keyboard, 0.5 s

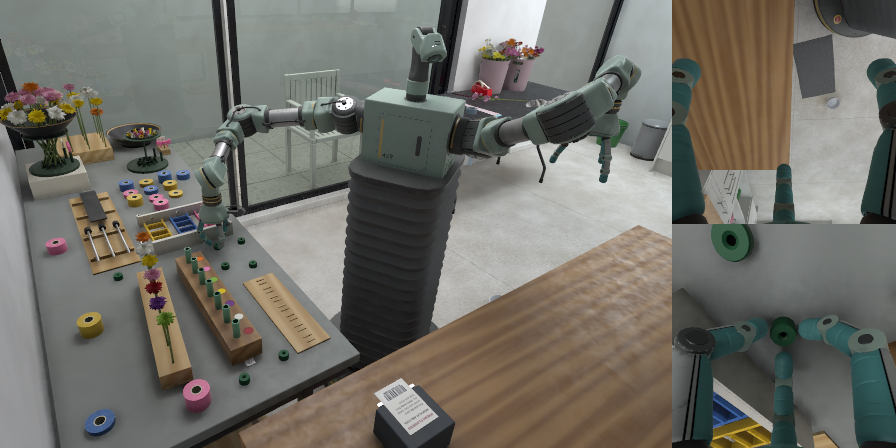R -366 831 1255, 0 100 0, -44 0 -90, 31, tips 0 -24 145, 20 12 145, -20 12 145. L 699 453 1123, 0 100 0, -90 0 44, 142, tips 0 82 147, 71 -41 147, -71 -41 147. Base. Camera 858, 2 51 86, 100 -4 0

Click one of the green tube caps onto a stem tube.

R> f5 w1 z5 thumb 0 -9 4 index 12 6 6 middle -13 7 6
